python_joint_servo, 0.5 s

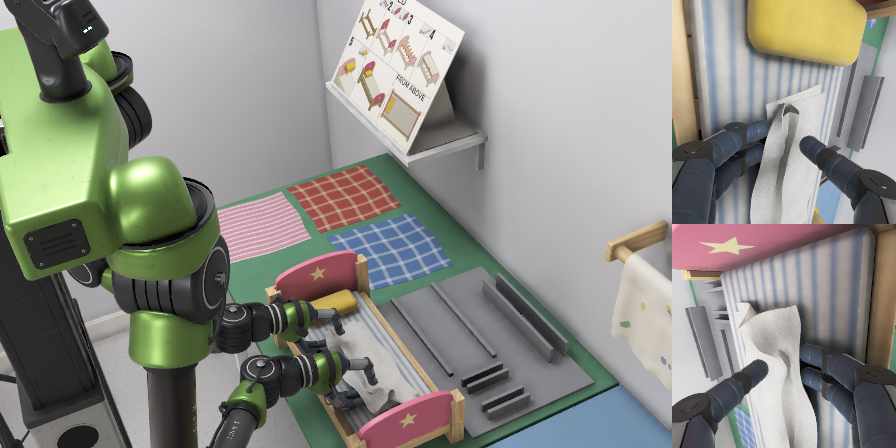R joints -51 -31 115 -81 -51 -91, 386 -85 113, 64 0 -77, -77 1 -64, 27, tips 0 -23 146, 12 21 147, -12 21 147. L joints -54 -29 114 -81 -54 -92, 387 68 113, 64 0 -77, 77 -1 64, 27, tips 0 22 145, 12 -21 147, -12 -22 147. Torso joints 678. Base. Camera 4 -1011 1292, 29 74 -61, 90 -42 -8
right.servo_j([-0.898, -0.545, 2.014, -1.419, -0.897, -1.583])
right.gripper.move(0.027)
right.move_thumb(0.000, -0.023, 0.146)
right.move_index(0.012, 0.021, 0.147)
right.move_middle(-0.012, 0.021, 0.147)
left.servo_j([-0.945, -0.509, 1.996, -1.407, -0.935, -1.606])
left.gripper.move(0.027)
left.move_thumb(0.000, 0.022, 0.145)
left.move_index(0.012, -0.021, 0.147)
left.move_middle(-0.012, -0.022, 0.147)
torso.move(0.678)
base.move(0.000, 0.000, 0.000)

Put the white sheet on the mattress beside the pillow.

right.servo_j([-0.957, -0.571, 2.093, -1.263, -0.975, -1.706])
right.gripper.move(0.026)
left.servo_j([-0.991, -0.541, 2.080, -1.257, -1.000, -1.719])
left.move_thumb(0.000, 0.023, 0.146)
left.move_index(0.012, -0.021, 0.146)
left.move_middle(-0.012, -0.021, 0.147)
